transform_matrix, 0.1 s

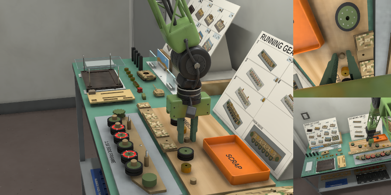R 946 -53 11, 0 0 -100, -100 3 0, 25. Base. Camera 559 -1020 580, 25 89 -39, 96 -27 0
matrix: -0.027 -1.000 0.000 0.946 -1.000 0.027 -0.002 -0.053 0.002 0.000 -1.000 0.011; gripper: 0.025
base: 0.000 0.000 0.000

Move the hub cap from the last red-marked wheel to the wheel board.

matrix: -0.026 -1.000 0.000 0.946 -1.000 0.026 -0.002 -0.053 0.002 0.000 -1.000 0.014
